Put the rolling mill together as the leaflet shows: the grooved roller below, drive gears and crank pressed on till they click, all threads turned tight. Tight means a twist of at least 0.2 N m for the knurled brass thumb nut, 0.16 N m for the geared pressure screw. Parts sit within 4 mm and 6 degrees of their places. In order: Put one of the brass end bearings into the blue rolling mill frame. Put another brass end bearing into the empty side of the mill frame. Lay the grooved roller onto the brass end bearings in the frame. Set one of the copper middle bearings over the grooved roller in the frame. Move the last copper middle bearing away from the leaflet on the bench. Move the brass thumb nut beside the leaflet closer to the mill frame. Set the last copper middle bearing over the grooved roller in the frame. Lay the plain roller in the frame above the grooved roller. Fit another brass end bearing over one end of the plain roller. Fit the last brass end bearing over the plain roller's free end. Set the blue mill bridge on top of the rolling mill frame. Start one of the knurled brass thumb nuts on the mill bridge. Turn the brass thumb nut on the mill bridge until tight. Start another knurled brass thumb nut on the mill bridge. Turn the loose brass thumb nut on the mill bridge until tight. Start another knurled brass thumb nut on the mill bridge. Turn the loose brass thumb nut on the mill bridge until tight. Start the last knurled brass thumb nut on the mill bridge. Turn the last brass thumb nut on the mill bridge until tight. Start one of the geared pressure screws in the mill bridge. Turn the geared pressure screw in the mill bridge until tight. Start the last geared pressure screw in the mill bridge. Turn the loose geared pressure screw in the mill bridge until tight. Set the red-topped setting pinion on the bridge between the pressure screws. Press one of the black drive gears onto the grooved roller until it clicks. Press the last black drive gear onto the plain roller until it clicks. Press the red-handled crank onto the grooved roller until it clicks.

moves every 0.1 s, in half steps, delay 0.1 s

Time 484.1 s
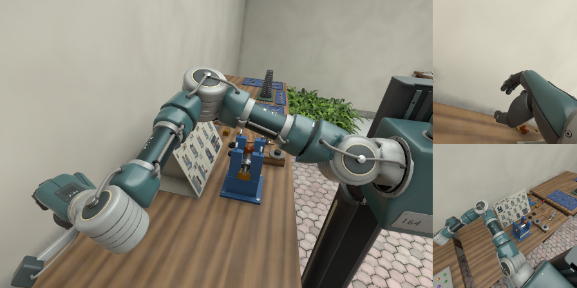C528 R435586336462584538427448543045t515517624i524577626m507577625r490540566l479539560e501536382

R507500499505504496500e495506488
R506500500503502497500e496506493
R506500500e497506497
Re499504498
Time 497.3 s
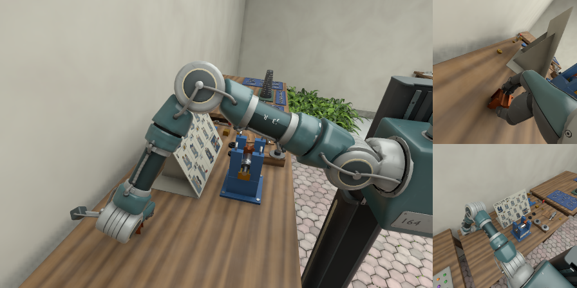C528 R455635376492597522505478597024t515526624i523566625m507566625r490543556l478542550e500529370

hold
Rt501513497i499494499m499495499
Rt499500500i500500501m500499500
R503498500t500499500i500501500m500501500
Rt500499500i500501500m500502500
R501496502t500499499i500502499m500502499
R501494502t500498500i500503500m500503500
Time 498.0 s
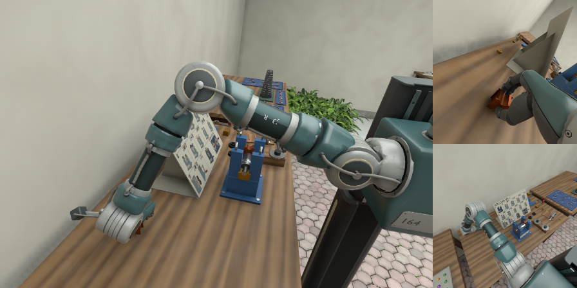C528 R455635376492597522504478597028t515524624i524568626m507568625r490543556l478542550e500529370

R503488500t500492500i500508500m500508500r500500503l500499503
R502480499t500492500i500508500m500509500r500499503
R500466497t500494500r500498507l501498506
R500454500t500498500i500503500m500503500r500499504l501499503
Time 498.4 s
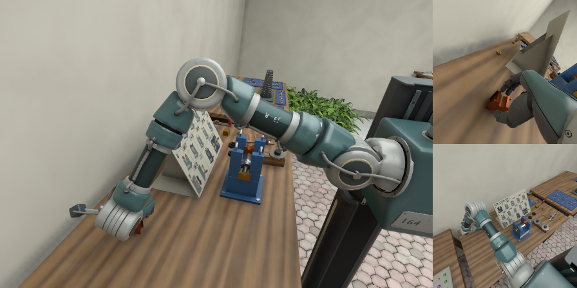C528 R455632376492597522504478597043t515517624i524575626m507576625r490542558l478541553e501528371

R492452518499494496500r500499503
R483458541496486490500r500500502l500500502
R468478570495478483500
R459498589494472478500r500500502
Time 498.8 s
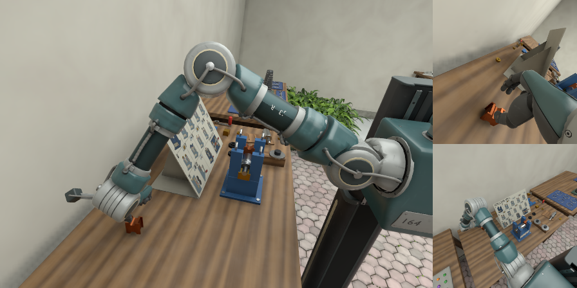C528 R453623381495598520497480598046t515516624i524577626m507577625r490541563l479540557e504520372

R454510599493468477500r500500502l500500502
R455512600494466478500
R459510602496466477500r500500502
R466512604496470477500
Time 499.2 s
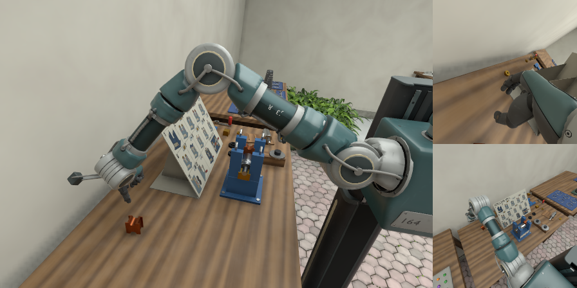C528 R444626401508598516473487595046t515516624i524577626m507577625r490541565l478539559e505521377

R474514607497478484500
R484514607499488493500
R495514597
R503512585
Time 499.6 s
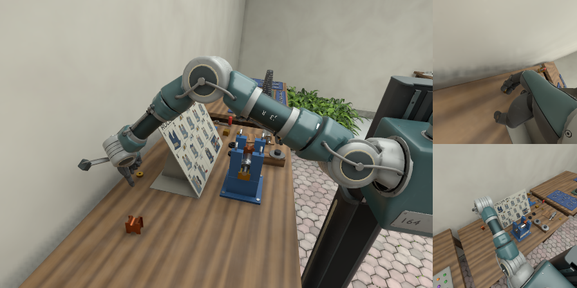C528 R439629425516598514460493591046t515516624i524577626m507577625r490541566l478539559e504528384

R505510567
R505506549
R503502524
hold
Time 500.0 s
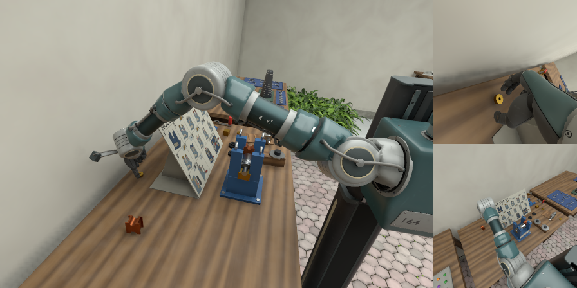C528 R439631436516598514460493591046t515516624i524577626m507577625r490541566l478539559e504531386

hold
hold
R504498499
R506500500
R507510508
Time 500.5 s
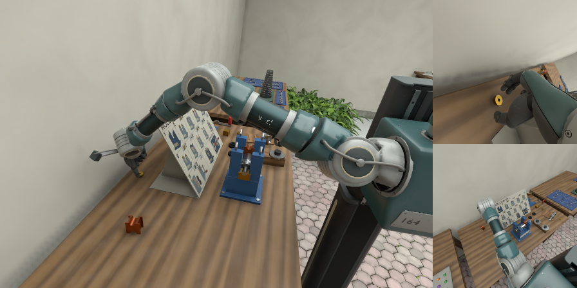C528 R439631436515598515460493591046t515516624i524577626m507577625r490541566l478539559e503532386

R508520515
R508526515
R506526510
R505522506
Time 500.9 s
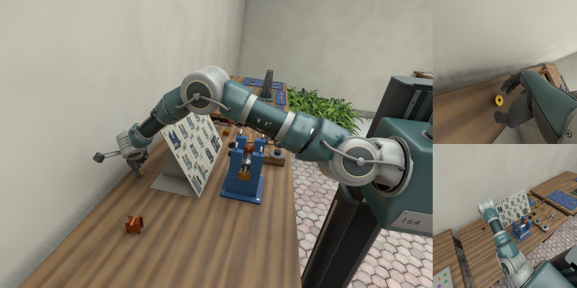C528 R440635439515598515460493592046t515516624i524577626m507577625r490541566l478539559e503534387

R503520503
R503512500
R503504497
hold
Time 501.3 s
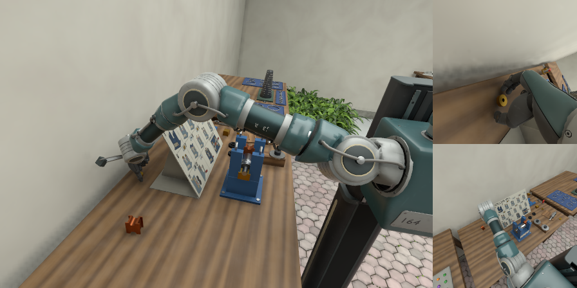C528 R440639440515598515460493592046t515516624i524577626m507577625r490541566l478539559e502538386

hold
Rt500505500i500494499m500495500
Rt500511500i500488499m500489500
Rt500511500i500488500m500488500
Rt500511500i500490500m500489500
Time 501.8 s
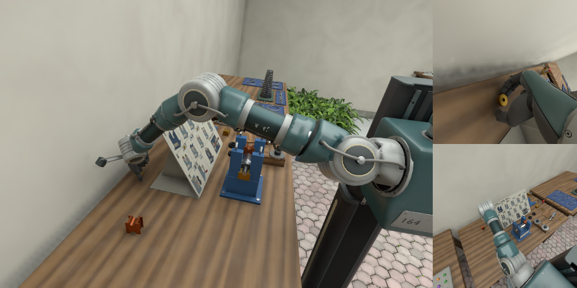C528 R440639440515598514460493592032t515522624i524569625m507570625r490541566l478539559e501538386

Rt501508500i500496500m500495500
Rt501502500i500497500m500496500
Rt501503499m499498499r500500499
Rt501509497i499494498m499494497r500500497l501500498
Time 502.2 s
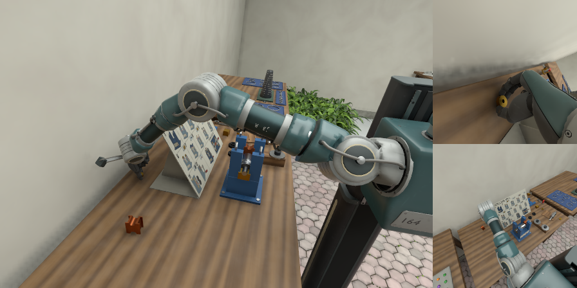C528 R440639440515598515460493592021t515527624i524564626m507564626r490541566l478539559e501538386

Rt502516495i499492497m499492496
Rm500493497r500500497l501501497
R503494497t501513496i499493498m500494498r500500497
R503486497t501510498i499494499m500495499l500500498
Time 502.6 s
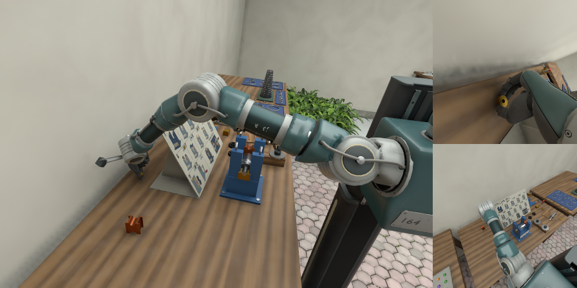C528 R440639440515598515460493592018t515529624i524562625m506563625r490541563l479540556e501538386

R503476495r500500497l500500498
R502470487l500500498
R500468482r499500497l500501498
R499468477
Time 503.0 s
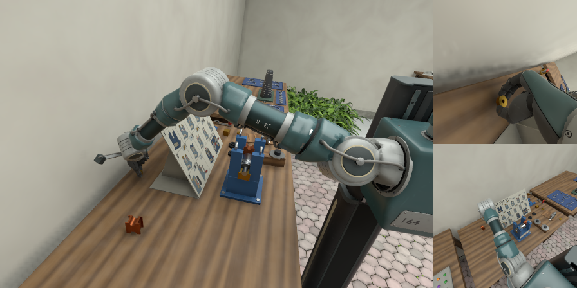C528 R440635438515598515460492591019t515528624i524562625m506563625r491541560l479540554e502535386

R500476479t500511497r500501497l500501498
hold
R502496496
Rr499501499l500501499
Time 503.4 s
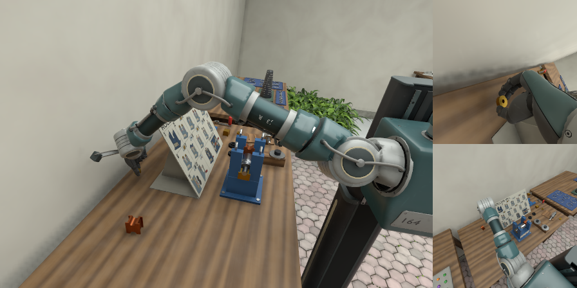C528 R439631435515598515460492591019t514528624i524562625m506563625r490541557l478541552e504531386

hold
R502494487
R502490469
R502484445
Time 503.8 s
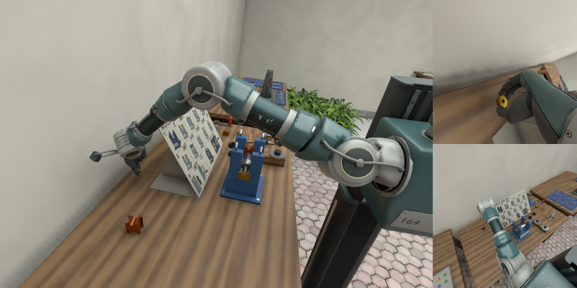C528 R439631434515598515460492592019t514528624i524562625m506563625r490542556l478542551e504531386

R501478425
R499474411
R498472406500502500500
R500468402500512500500
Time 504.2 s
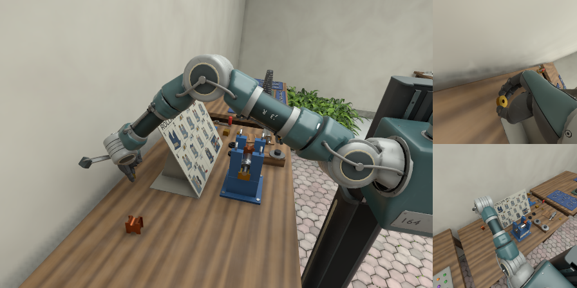C528 R439626419515598515460492591019t514528624i524562625m506563625r490542556l478542551e504526383

R506462397500528500500t501512497r500501500
R528464404498542501500t501513496i498493497m500494497
R565470422498550501500t502515496i498492497m500493497
R600478447497554503500t502516495
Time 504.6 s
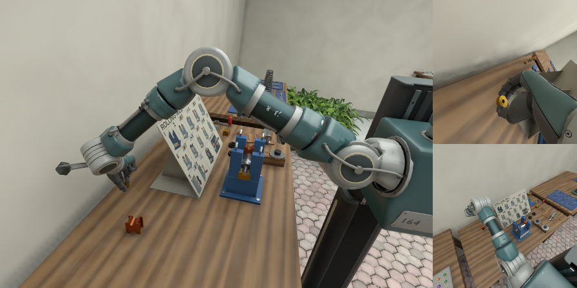C528 R442619399517598512480491598019t514528624i524562625m506563625r490543556l478542551e505523379

R620484467497552503500
R626490477498550501500
R629492480498548501500e527458500
R629500480498550501500
